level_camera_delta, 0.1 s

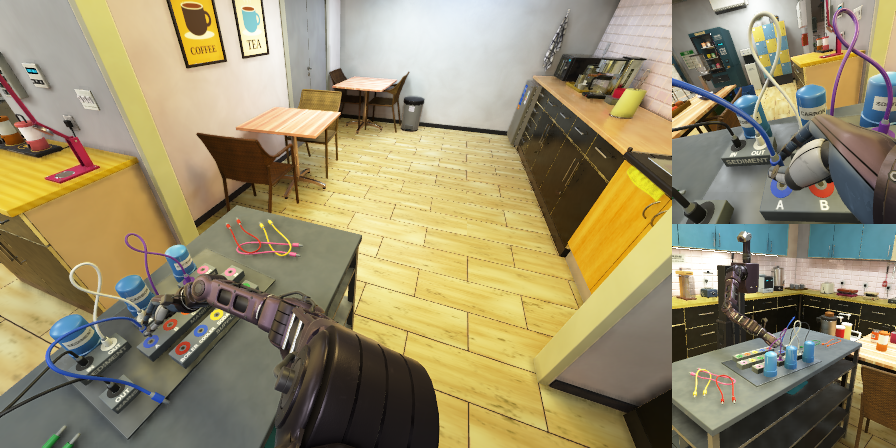R -462 598 367, -53 62 -58, -74 0 68, 3, tips 14 28 105, 13 50 106, 5 38 53, -9 36 47, -19 35 42. Base. Head -78 37. Camera 684, 0 60 80, 100 0 0

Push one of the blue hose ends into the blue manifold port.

R500500500500500500497t502516495i502485494m500500500r500500500l500500500 B500500500
